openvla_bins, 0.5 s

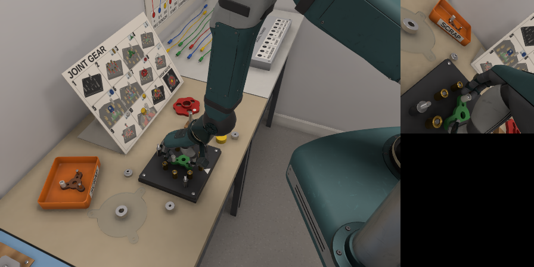R -56 74 867, 5 61 79, -92 -28 28, 54, tips 15 11 124, 24 79 126, 6 82 125. Base. Camera 733, 1 -70 -72

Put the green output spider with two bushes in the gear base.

128 131 131 128 128 128 104 127 128 128 128 128 128 128 128 128 128 128 128
